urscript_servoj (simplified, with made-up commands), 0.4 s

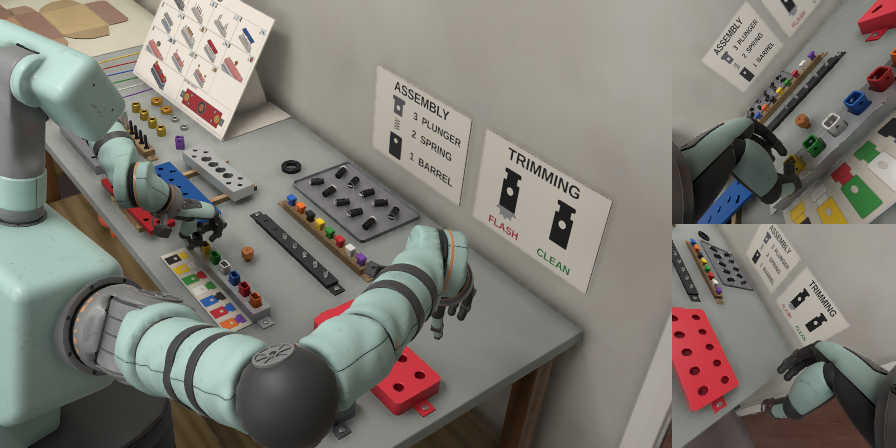R joints 68 125 -56 119 122 -51 22, 452 -425 193, 0 0 -100, 99 17 0, 37, tips 13 14 105, 18 65 105, 3 64 106. L joints 97 61 -94 140 61 -93 132, 439 102 38, 9 -2 -100, -98 17 -9, 6, tips 15 -26 91, 15 -51 92, 6 -37 57. Torso joints 160. Base. Camera -229 -843 934, 59 55 -60, 69 -72 3
right: servoj([1.1811, 2.1751, -0.9767, 2.0759, 2.1336, -0.8834, 0.3914])
right: rq_move(136)
right: set_thumb([0.013, 0.014, 0.105])
right: set_index([0.018, 0.065, 0.105])
right: set_middle([0.003, 0.064, 0.106])
left: servoj([1.6866, 1.0580, -1.6454, 2.4443, 1.0693, -1.6204, 2.2991])
left: rq_move(237)
left: set_thumb([0.015, -0.026, 0.091])
left: set_index([0.015, -0.051, 0.092])
left: set_middle([0.006, -0.037, 0.057])
set_torso([0.160])
set_base([0.000, 0.000, 0.0000])

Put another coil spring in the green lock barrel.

right: servoj([1.1806, 2.1730, -0.9763, 2.0741, 2.1331, -0.8844, 0.3918])
right: set_index([0.018, 0.065, 0.106])
left: servoj([1.7197, 1.0254, -1.5999, 2.3075, 1.1228, -1.5318, 2.1757])
left: rq_move(236)
left: set_index([0.015, -0.052, 0.092])
left: set_middle([0.006, -0.037, 0.061])
set_base([0.000, 0.000, 0.0002])
